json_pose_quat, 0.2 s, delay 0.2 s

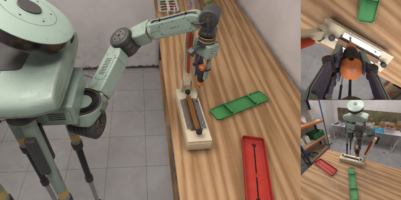R 677 197 236, 0 0 -100, 52 -85 0, 31. Base. Camera 438 -662 889, 2 73 -68, 100 -4 -1
{"arm": {"position": [0.677, 0.197, 0.236], "rotation": [0.000, 0.963, 0.270, -0.002], "gripper": 0.031}, "base": [0.000, 0.000, 0.000]}

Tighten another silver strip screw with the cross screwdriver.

{"arm": {"position": [0.677, 0.193, 0.234], "rotation": [0.000, 0.982, -0.189, 0.001], "gripper": 0.022}}
